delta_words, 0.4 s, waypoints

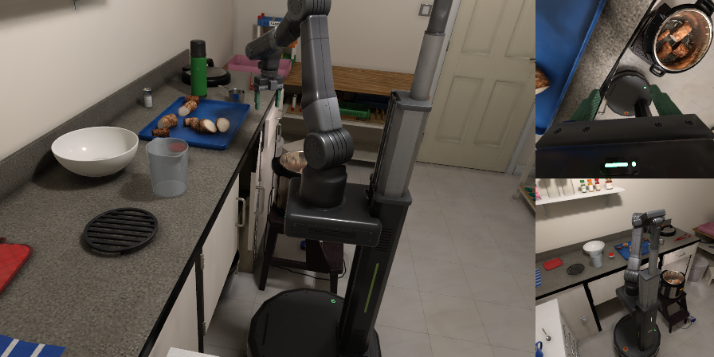R 32 562 1567, 0 100 0, 88 0 47, 82. Base. Camera 1640, 3 50 86, 100 -6 0

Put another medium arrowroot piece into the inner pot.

R left 141 up 30 near 61 tipnear 1 ccw 28 B500500500
